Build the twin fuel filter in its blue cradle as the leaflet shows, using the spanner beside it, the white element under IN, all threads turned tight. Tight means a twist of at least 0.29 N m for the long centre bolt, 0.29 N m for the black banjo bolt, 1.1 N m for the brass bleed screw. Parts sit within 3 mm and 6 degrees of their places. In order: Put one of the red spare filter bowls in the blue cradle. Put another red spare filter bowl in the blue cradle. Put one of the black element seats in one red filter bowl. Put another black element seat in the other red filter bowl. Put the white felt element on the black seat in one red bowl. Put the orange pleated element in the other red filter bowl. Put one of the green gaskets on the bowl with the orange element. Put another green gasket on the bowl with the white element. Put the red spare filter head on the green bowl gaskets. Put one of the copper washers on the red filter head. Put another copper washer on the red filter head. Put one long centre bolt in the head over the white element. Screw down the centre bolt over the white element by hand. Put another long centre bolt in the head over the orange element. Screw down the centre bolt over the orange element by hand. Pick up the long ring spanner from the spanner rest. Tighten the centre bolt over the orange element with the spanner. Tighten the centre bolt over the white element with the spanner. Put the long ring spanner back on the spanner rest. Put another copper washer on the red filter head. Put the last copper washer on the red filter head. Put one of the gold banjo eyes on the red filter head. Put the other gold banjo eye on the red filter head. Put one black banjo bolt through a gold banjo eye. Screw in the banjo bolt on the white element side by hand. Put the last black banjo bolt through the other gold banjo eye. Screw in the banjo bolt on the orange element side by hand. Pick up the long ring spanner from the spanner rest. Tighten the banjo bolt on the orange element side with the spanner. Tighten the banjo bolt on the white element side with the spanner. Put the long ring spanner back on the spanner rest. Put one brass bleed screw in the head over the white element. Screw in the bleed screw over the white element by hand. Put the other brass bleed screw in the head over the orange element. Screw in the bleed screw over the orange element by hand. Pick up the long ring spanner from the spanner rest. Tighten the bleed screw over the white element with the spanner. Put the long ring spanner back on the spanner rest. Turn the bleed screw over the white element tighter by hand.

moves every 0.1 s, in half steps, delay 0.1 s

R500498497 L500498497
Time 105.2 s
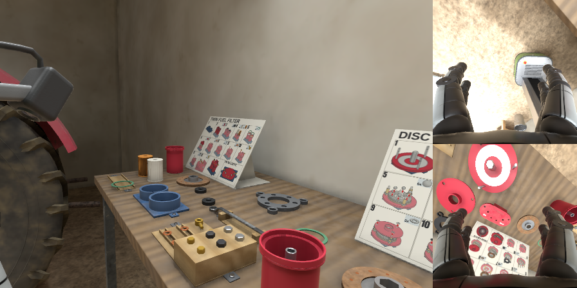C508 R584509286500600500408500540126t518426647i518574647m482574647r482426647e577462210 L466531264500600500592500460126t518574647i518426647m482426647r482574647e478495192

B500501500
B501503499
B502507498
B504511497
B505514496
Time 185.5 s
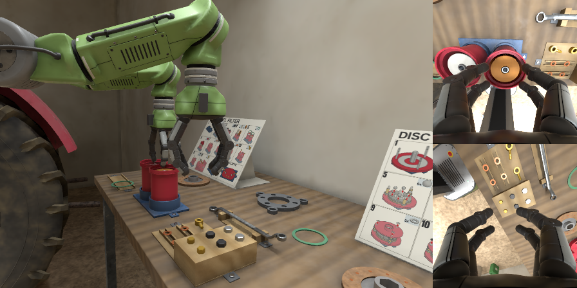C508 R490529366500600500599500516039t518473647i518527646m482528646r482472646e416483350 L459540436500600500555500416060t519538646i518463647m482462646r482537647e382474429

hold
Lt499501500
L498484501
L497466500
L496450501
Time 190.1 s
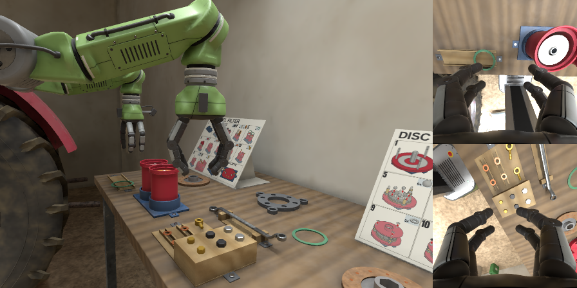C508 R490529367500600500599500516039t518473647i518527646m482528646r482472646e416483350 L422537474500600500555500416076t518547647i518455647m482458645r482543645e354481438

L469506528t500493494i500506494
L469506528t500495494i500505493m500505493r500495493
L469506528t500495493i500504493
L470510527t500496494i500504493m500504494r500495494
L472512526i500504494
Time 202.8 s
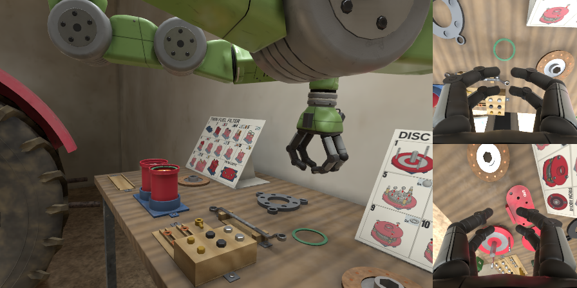C508 R593529312499600500599501516039t518473647i518527646m482528646r482472646e519483295 L558537388497600504555505417016t518516631i518485631m482485630r482515630e482473376

B514475500
B510482500
B506489500
hold
hold
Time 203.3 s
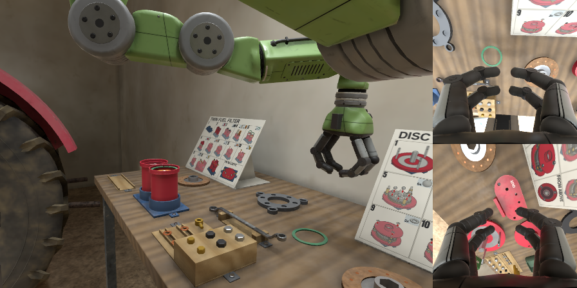C508 R601529307499600500599500516039t518473647i518527646m482528646r482472646e527483290 L566537384497600504555505417016t518516631i518485631m482485630r482515630e490473372

L492504503m500499500r500501500
L483532518499500498500i500499500
L474564535t500501500
L467580542499500498500m500499500r500501500
L465582544498502497500i500499500m500499500r500501500
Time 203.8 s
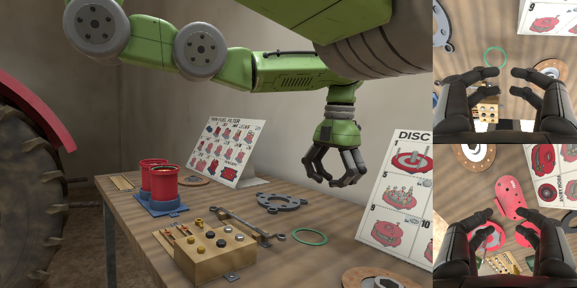C508 R601529308500600500599500516039t518473647i518527646m482528646r482472646e528483290 L561548390498600503555504417017t518517631i518484631m482484630r482516630e487479374

L461582544i500499500
L462580546498500497500t500501500i500498500m500499500r500501500
L461580544498500497500m500499500r500501500
L465574541498500497500i500499500
L476548525
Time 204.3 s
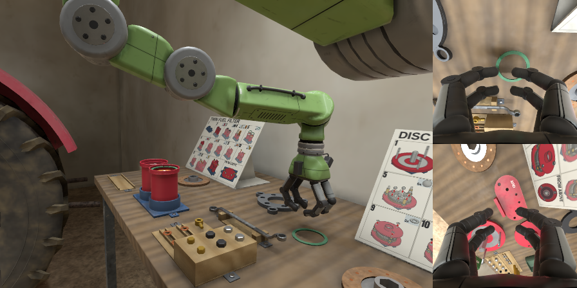C508 R601529308500600500599500516039t518473647i518527646m482528646r482472646e528483290 L551571402499600500555500416020t518518631i518482631m482482631r482518631e481487378

L492516509
hold
hold
hold
hold
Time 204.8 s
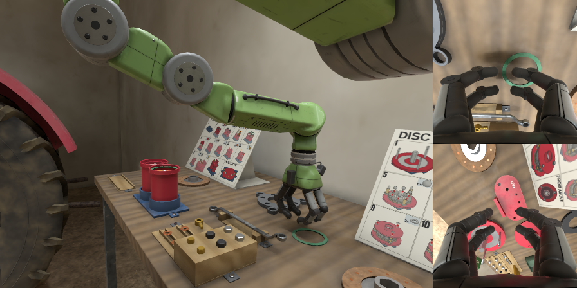C508 R601529308500600500599500516039t518473647i518527646m482528646r482472646e528483290 L551571402500600500555500416020t518518631i518482631m482482631r482518631e481488378

L498498501
L501498502
hold
hold
hold
L496520495
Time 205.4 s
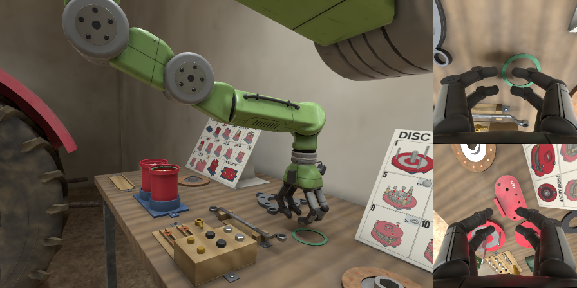C508 R601529308500600500599500516039t518473647i518527646m482528646r482472646e528483290 L552571403500600500555500416020t518518631i518482631m482482631r482518631e481488379

L495540494
L496542495
L499528498
hold
hold
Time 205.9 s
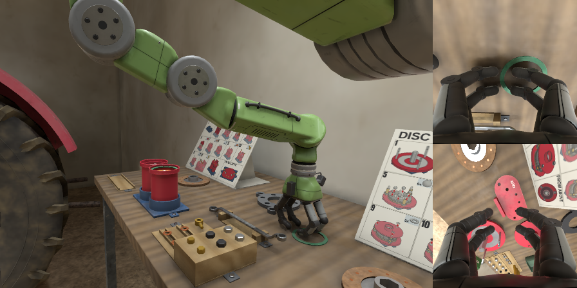C508 R601529308500600500599500516039t518473647i518527646m482528646r482472646e528483290 L552579402500600500555500416020t518518631i518482631m482482631r482518631e483490379

L497498500
Lt500497500i500503500m500503500r500497500
Lt500495500i500505500m500505500r500495500
Li500505500
Lt500496500i500505500m500505500r500495500
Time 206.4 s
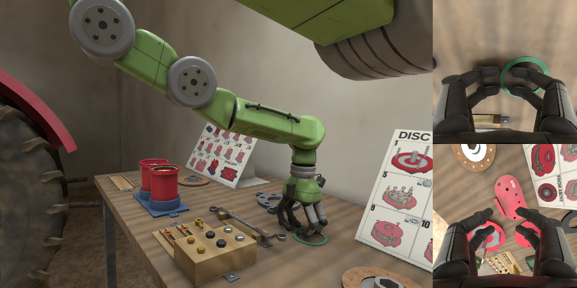C508 R601529308500600500599500516039t518473647i518527646m482528646r482472646e528483290 L551579402500600500555500416013t518514631i518485631m482485631r482515631e483490379

Lt500497500i500505500m500505500r500495500
Lt500497500i500505500m500505500r500495500
Lt500501500i500501500m500501500r500499500
Lt500499498i500504497m500504497r500496497
Lt500498497i500506496m500506496r500494496
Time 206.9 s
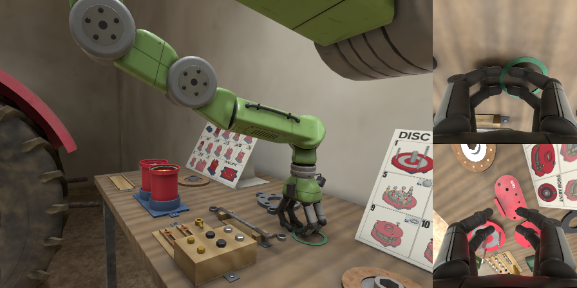C508 R601529308500600500599500516039t518473647i518527646m482528646r482472646e528483290 L552579402500600500555500416008t518512631i518489632m482488631r482512632e483490379

Li500505497
Lm500505497
L497492500
L497486500
L497480500
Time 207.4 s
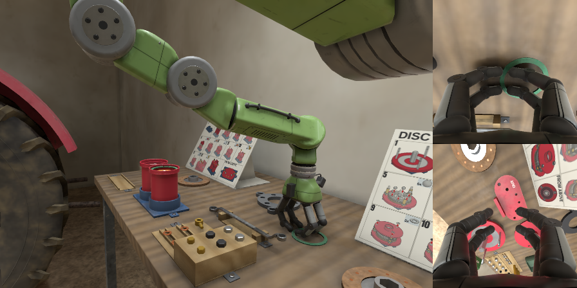C508 R601529308500600500599500516039t518473647i518527646m482528646r482472646e528483290 L551579402500600500555500416008t518513630i518489631m482488631r482512631e482490379

L498474501
L498462501
L498454501
L497466500
hold
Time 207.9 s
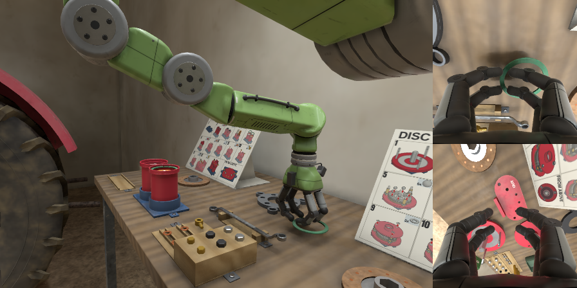C508 R601529308500600500599500516039t518473647i518527646m482528646r482472646e528483290 L552570402500600500555500416008t518513630i518489631m482488631r482512631e480488378

hold
hold
hold
L468472517e469508498
L434448535
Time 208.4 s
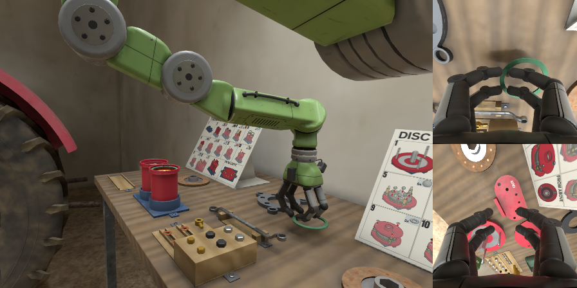C508 R601529308500600500599500516039t518473647i518527646m482528646r482472646e528483290 L551569402500600500555500416008t518513630i518489631m482489631r482512631e478488378

L412448546
L404460552501500502500
L401468554502500503500
L401472554
L403474555502500503500
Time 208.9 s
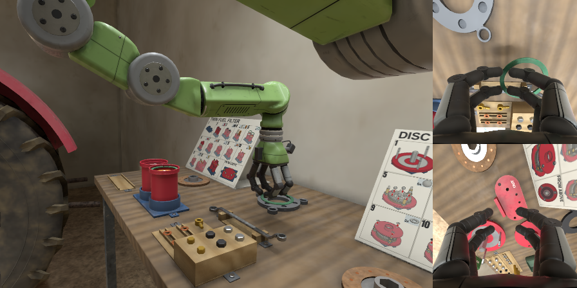C508 R601529308500600500599500516039t518473647i518527646m482528646r482472646e528483290 L528557415500600501555501416008t518513630i518489631m482489631r482512631e459489376

L403474555
L401474554502500503500
L399472553
L399472553502500503500
L401472554504500502500
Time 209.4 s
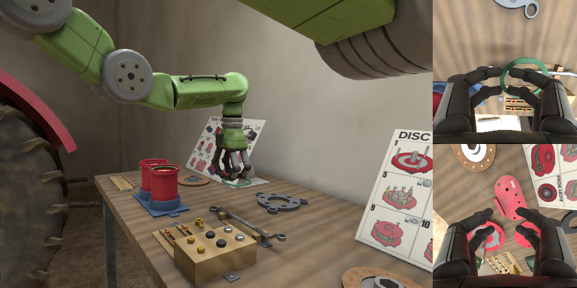C508 R601529308500600500599500516039t518473647i518527646m482528646r482472646e528483290 L503550429500600502555502416008t518513630i518489631m482489631r482512631e448488372

L401472554e481502492
L401472554502500503500e488502497
L401472554e492500503
L401472554502500503500e494496509
L401472554e496496515
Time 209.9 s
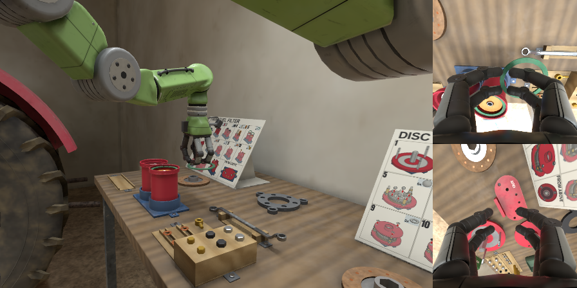C508 R601529308500600500599500516039t518473647i518527646m482528646r482472646e528484290 L478543443499600504555504416008t518513630i518489631m482489631r482512631e444487372

L401472554502500503500e498496521
L401476551e496498525
Re501498502 L405480551502500503500e496500531
L411490549
L419506543502500503500t501498499r500494496
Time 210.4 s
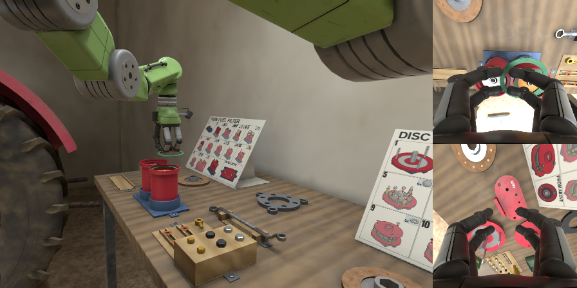C508 R601529308500600500599500516039t518473647i518527646m482528646r482472646e528483290 L453537457498600506555506416008t518513630i518489631m482489631r482512631e443487379

L438530531
L460544520
L482532509
L494512502
L498502497503500500500
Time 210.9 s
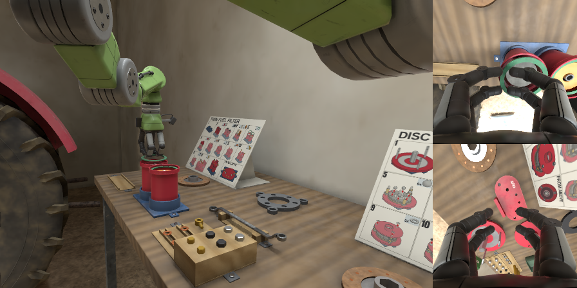C508 R601529308500600500599500516039t518473647i518527646m482528646r482472646e528483290 L442544464497600506554506416009t519513631i518489631m482488631r482512631e442489383

hold
hold
hold
hold
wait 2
L500500497
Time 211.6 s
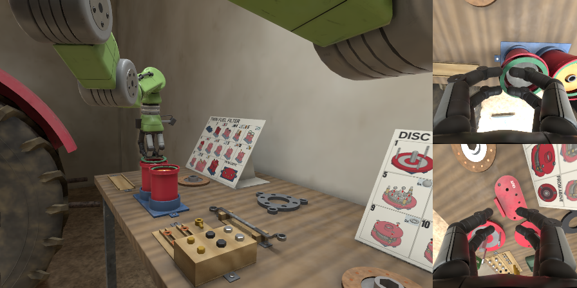C508 R601529308500600500599500516039t518473647i518527646m482528646r482472646e528483290 L442545463497600507554507416009t519513631i518489631m482488631r482512631e442490382

hold
hold
hold
L497506500
L497512500499500498500
L498512497
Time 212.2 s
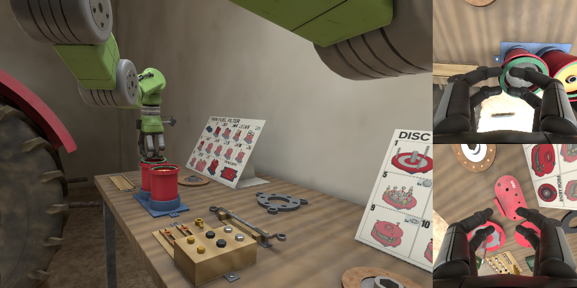C508 R601529308500600500599500516039t518473647i518527646m482528646r482472646e528483290 L442546463498600507554507416009t519513631i518489631m482488631r482512631e442490382

L499508496
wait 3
Lt500499499i500502498m500503498r500497498
Lt500501500i500501500m500501500r500499500
Li500499500m500499500r500501500
Lt500502500i500498500m500498500r500502500
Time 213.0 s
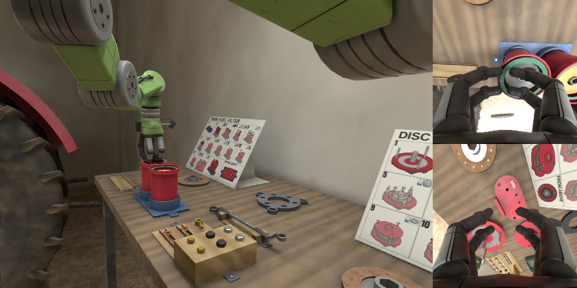C508 R601529308500600500599500516039t518473647i518527646m482528646r482472646e528483290 L442547463498600506555507416009t519514631i518489631m482488631r482512631e442490382

Lt500503500i500497500m500497500r500503500
Lt500502500i500497500m500497500r500503500
hold
hold
L499490498i500498500m500499500r500501500
L499476498i500499500
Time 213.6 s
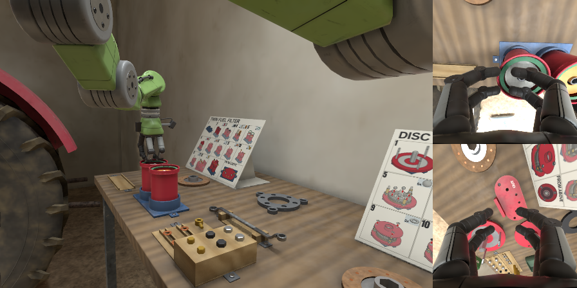C508 R601529308500600500599500516039t518473647i518527646m482528646r482472646e528483290 L442547463498600506554506416015t519516631i518485631m482485631r482515631e442490382

L499460498
L499446498t500499500
L499452498
L499474498
hold
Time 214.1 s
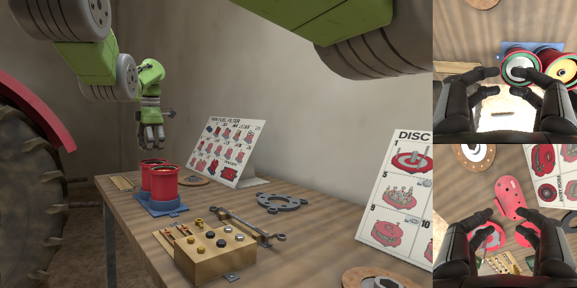C508 R601529308500600500599500516039t518473647i518527646m482528646r482472646e528483290 L442537463498600507554507416015t519516631i518484631m482485631r482516631e442486383

hold
R499506498500498500500t500497500i500503500m500502500r500498500
R502512499500494500500m500503500r500497500
R503516498500492500500t500495500i500505500m500505500r500495500
R502516496500492500500t500498500i500503500m500503500r500497500
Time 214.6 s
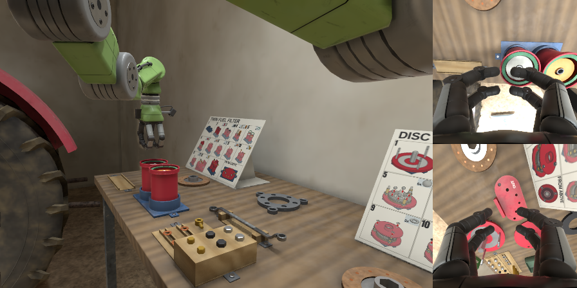C508 R601531308500600500598500519043t518470647i518530646m482530646r482470646e528484291 L442537463498600506555507416015t519516631i518484631m482485631r482516631e442486383

R502514496502494499500t500495500i500505500m500505500r500495500
R503514498502494499500t500497500i500503500m500503500r500497500
R503514498500494500500t500494500i500506500m500506500r500494500
R503516498500492500500t500498500i500503500m500503500r500497500
R502516496499492498500t500494500i500506500m500506500r500494500
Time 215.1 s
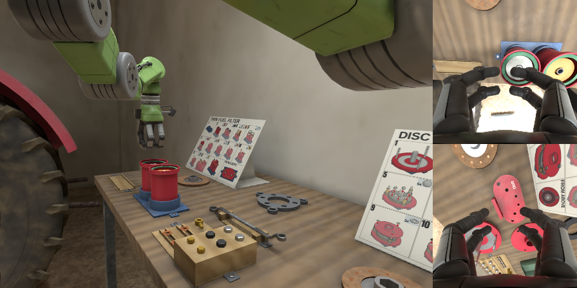C508 R602535308499600500597501525055t518464647i518535646m482536646r482465646e529486290 L442537463498600506554507416015t519516631i518484631m482485631r482516631e442486383

R502516496499494498500t500498500i500503500m500503500r500497500
R503516498500494500500t500494500i500506500m500506500r500494500
R503514498502492499500t500498500i500503500m500502500r500497500
R503514498502492499500t500494500i500506500m500506500r500494500
R502516496500494500500t500498500i500502500m500502500r500498500
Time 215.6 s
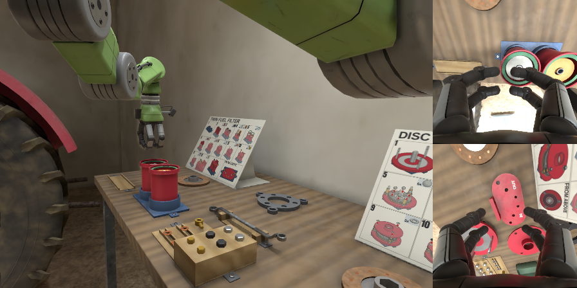C508 R604539307500600500595500532067t518459647i518541646m482541646r482459646e529488290 L442537463498600506554507416015t519516631i518484631m482485631r482516631e442486383

R503516498500494500500t500493500i500507500m500507500r500493500
R503516498500492500500t500498500i500502500m500502500r500498500
R502514499500492500500t500493500i500507500m500507500r500493500
R502514496500492500500t500498500i500502500m500503500r500498500
R500516497502494499500t500493500i500507500m500507500r500493500
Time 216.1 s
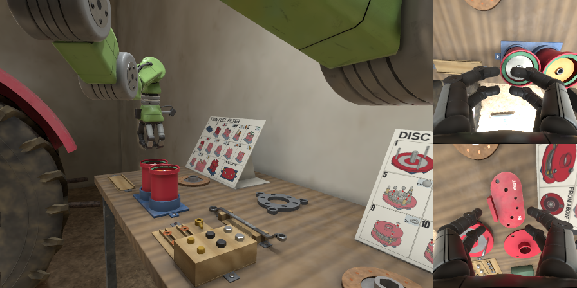C508 R605544307499600500593501538080t518452647i518548646m482548647r482452646e530489290 L442537463498600506554507416015t519516631i518484631m482485631r482516631e442486383

R503516498500494497500t500499500i500502500m500502500r500498500
R503516498499494498500t500494500i500507500m500507500r500493500
R503516498500492500500t500499500i500501500m500501500r500499500
R503514498500492500500t500494500i500506500m500506500r500494500
R502514496500492500500t500499500i500501500m500501500r500499500
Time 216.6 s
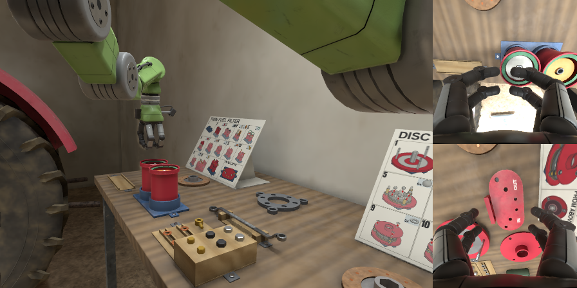C508 R606548307500600500590500544091t518446647i518553646m482553647r482447646e531490290 L442537463498600506554507416015t519516631i518484631m482485631r482516631e442486383

R502514499500494500500t500494500i500506500m500506500r500494500
R502516499502494499500t500499500i500501500m500501500r500499500
R503516498502492499500t500494500i500506500m500506500r500494500
R502514496500492500500t500499500i500501500m500501500r500499500
R503514498499494498500t500494500i500507500m500507500r500493500
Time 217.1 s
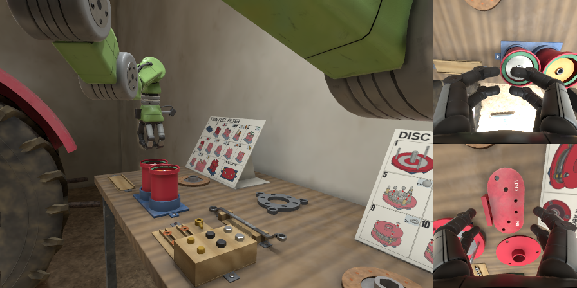C508 R607552306500600500587500550102t518441647i518559647m482559647r482441647e531491290 L442537463498600506554507416015t519516631i518484631m482485631r482516631e442486383

R503516498499494498500t500499500i500501500m500501500r500499500
R503516498500492500500t500494500i500507500m500507500r500493500
R500514497t500493500i500508500m500508500r500492500
R499508498502496499500
hold
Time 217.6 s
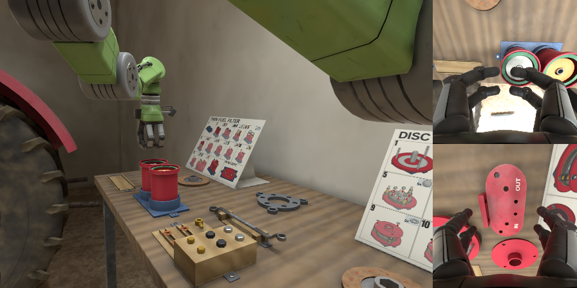C508 R608557306500600500584500554119t518432647i518568647m482568647r482432647e532492290 L442537463498600506554507416015t519516631i518484631m482485631r482516631e442486383

hold
R499498498
hold
hold
R500500497
R502500496
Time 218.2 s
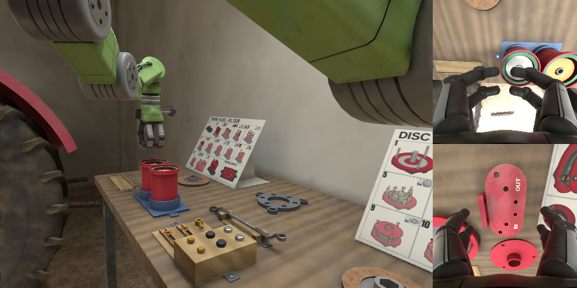C508 R608557306500600500584500555123t518430647i518570647m482570647r482430647e532492290 L442537463498600506554507416015t519516631i518484631m482485631r482516631e442486383

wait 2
R499498498
hold
R497510500
R493532500
R491550502
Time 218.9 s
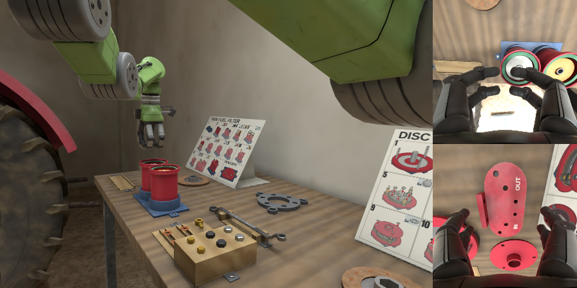C508 R607561306500600500584500555123t518430647i518570647m482570647r482430647e532493290 L442537463498600506554507416015t519516631i518484631m482485631r482516631e442486383

R496556501500502500500
R497552500
R499546498e507502502
R499534498
R499516498
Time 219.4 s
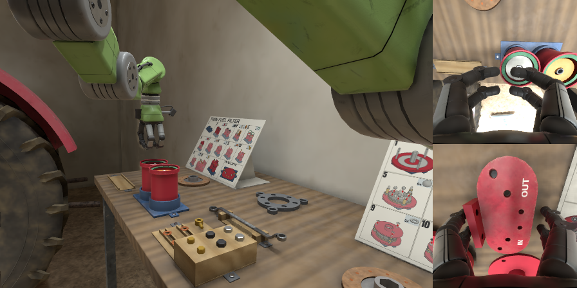C508 R607573306500600500584500554123t518431647i518570647m482570647r482430647e533495291 L442537463498600506554507416015t519516631i518484631m482485631r482516631e442486383

hold
hold
Rt501505500i500495500m500496500r500505500
hold
Rm500496500
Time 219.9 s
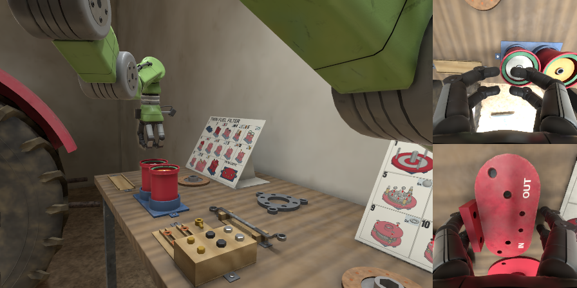C508 R607573306500600500584500554116t519434647i518566647m482567647r482434647e533495291 L442537463498600506554507416015t519516631i518484631m482485631r482516631e442486383

Rt500502500i500496500m500496500r500504500
Rt500502500i500496500m500496500r500504500
Ri500496500r500504500
Rt500502500i500496500m500497500r500504500
Rt500503500i500496500m500497500r500504500
Ri500496500m500497500r500499500
Rt500503500i500501500m500497500r500499500
Rt500498500i500501500m500496500
Rt500505501i500492501m500494501r500508501
Rt500519501i500471500m500474501r500528501
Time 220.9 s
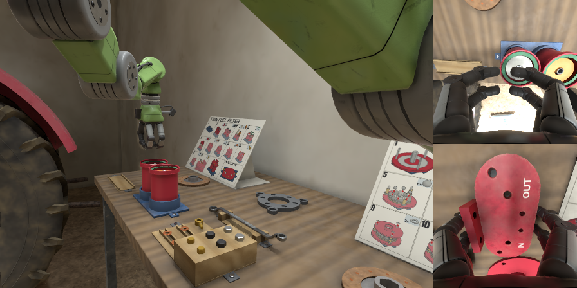C508 R607573306500600500584500554105t519438647i518559647m482559647r482439647e533495291 L442537463498600506554507416015t519516631i518484631m482485631r482516631e442486383

Rt500533499i500454495m500456496r500546496
R499490498t500536498i500448492m500450493r500552494
R500476500m500450493
R500456500m500449493r500550494
R501438502
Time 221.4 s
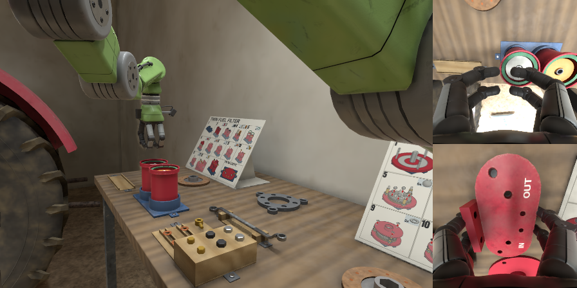C508 R607570306500600500584500554099t519442647i518557647m482558647r482442647e532495290 L443537463498600506554507416015t519516631i518484631m482485631r482516631e442486383

R499446498 L494500499
R497460500
hold
R500490500
hold
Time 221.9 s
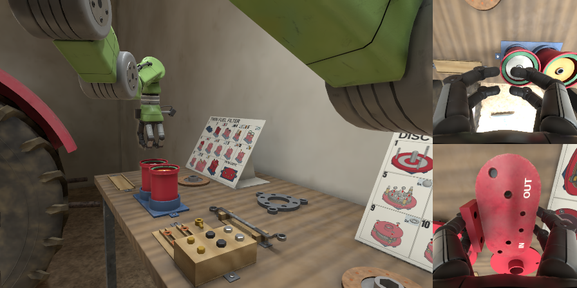C508 R607563306500600500584500554099t519442647i518557647m482558647r482442647e531493290 L442537463498600506555507416015t519516631i518484631m482485631r482516631e442486383

R489486518500496500500 L516498495500504500500
R467474552500492500500 L549498489497508500500e508502501
R452466576500488500500 L572498483493512498500e515502504
R446462585500488500500e485496514 L581498485493514498500e516494508
R447464587500488500500 L581498485493514498500
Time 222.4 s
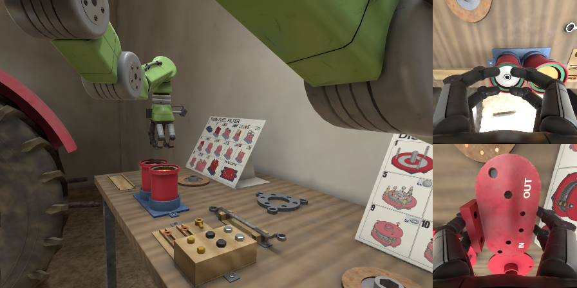C508 R599558320500600500580500560099t519442647i518557647m482558647r482442647e526493294 L456536460498600503548504412015t519515631i518484631m482485631r482516631e444486383

R449466585500486500500 L582498483493512498500
R448466584500486500500 L565496487495510496500
R448464584501488502500 L531496492
R458470564501490502500
R478482531
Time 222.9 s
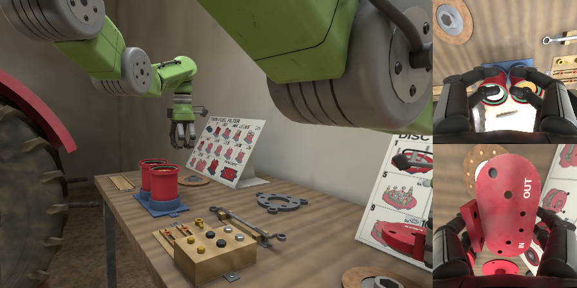C508 R587551341500600499573501569099t519442647i518557647m482558647r482442647e522492300 L469536457499600500542500409015t519515631i518484631m482485631r482516631e447484384

R494490505
hold
hold
hold
hold
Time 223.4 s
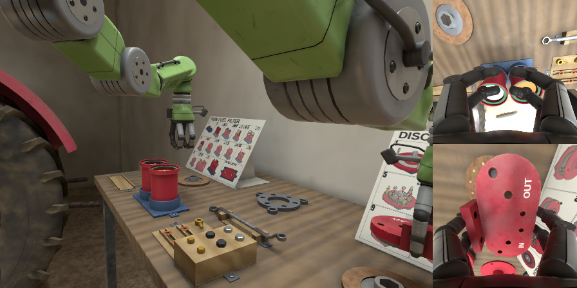C508 R586551342499600499572501569099t519442647i518557647m482558647r482442647e522492300 L469536457500600500542500409015t519515631i518484631m482485631r482516631e447484384

B499503500
B495510500
B491519500
B488527500
R489488506500500497500 L488502504 B485535499
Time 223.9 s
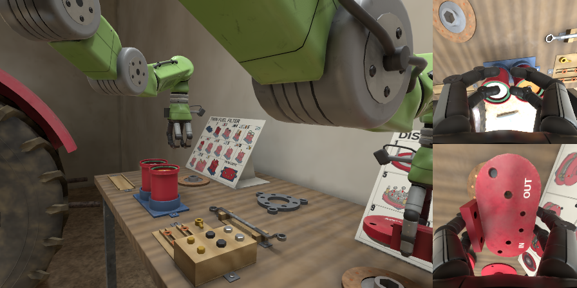C508 R581552345499600500572501569099t519442647i518557647m482558647r482442647e515492304 L464536461499600500542500409015t519515631i518484631m482485631r482516631e441484388

B482542499
B479548499
B476552499
B474556499
R496492498 B473559499
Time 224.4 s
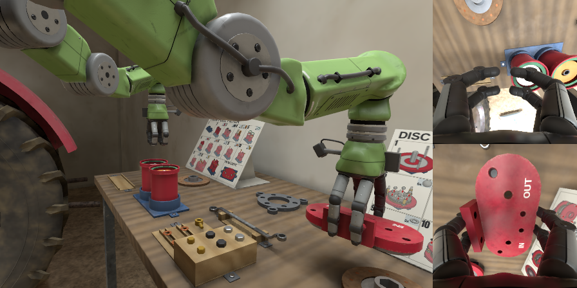C508 R557551360500600500572500569099t519442647i518557647m482558647r482442647e491492318 L440536476500600500541500409015t519515631i518484631m482485631r482516631e417484403

B473562499
B472563499
B471564499
B472563499
B473561499
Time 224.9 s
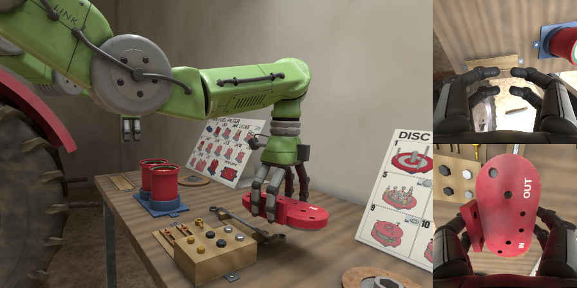C508 R526551380500600500573500569099t519442647i518557647m482558647r482442647e461492338 L410536496500600500541500409015t519515631i518484631m482485631r482516631e387484423

B474558499
B476554499
B478549500
B480543500
B483537499
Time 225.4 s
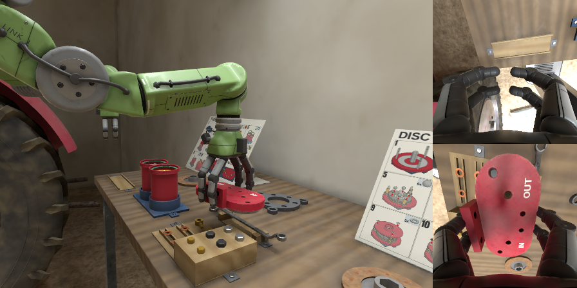C508 R500551396500600500573500569099t519442647i518557647m482558647r482442647e436492354 L384536512500600500541500409015t519515631i518484631m482485631r482516631e362484439

B487530499
B490523500
B494514500
B497506500
hold
